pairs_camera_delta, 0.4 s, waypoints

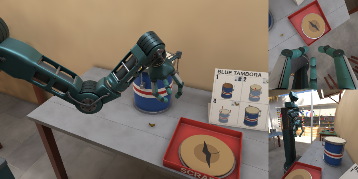R 134 20 805, 38 79 48, 4 50 -87, 34, tips 0 -25 153, 22 13 153, -22 13 152. Base. Camera 831, -4 -83 -55

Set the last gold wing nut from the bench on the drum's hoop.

position x=+2 y=+0 z=+3 rotation rx=-0.3 ry=+0.0 rz=+0.1 grip=+1 index index_x=+1 index_y=+0 index_z=+0 middle middle_x=-1 middle_y=+0 middle_z=+0 | base forward=+69 left=+0 turn_left=-0.4
